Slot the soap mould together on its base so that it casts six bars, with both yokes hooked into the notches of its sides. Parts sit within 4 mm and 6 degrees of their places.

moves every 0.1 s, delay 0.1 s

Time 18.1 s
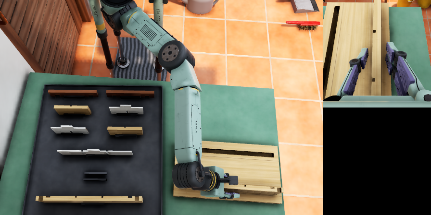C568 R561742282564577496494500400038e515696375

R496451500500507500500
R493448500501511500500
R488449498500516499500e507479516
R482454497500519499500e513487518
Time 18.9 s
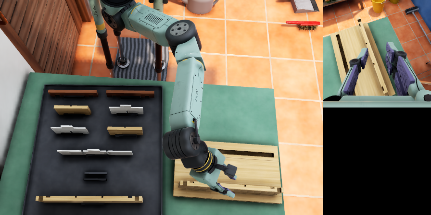C568 R548707281557576469452501412038e522685386

R475488497499520500500e516509511
R474490496500520499500e514512508
R473492496500520499500e512510507
R472495496500520500500
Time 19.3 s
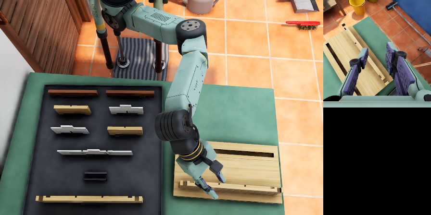C568 R537702279547575453429501430038e528689390

R472497497499520500500
R472498497499520500500
R471499497500520500500
R471501497500520500500
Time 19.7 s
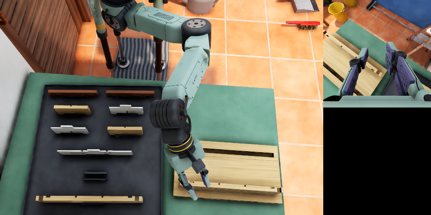C568 R525701278532575442412501453038e531691393

R470502497499521501500
R471503497499521501500
R472504497500520500500
R470505497500520500500
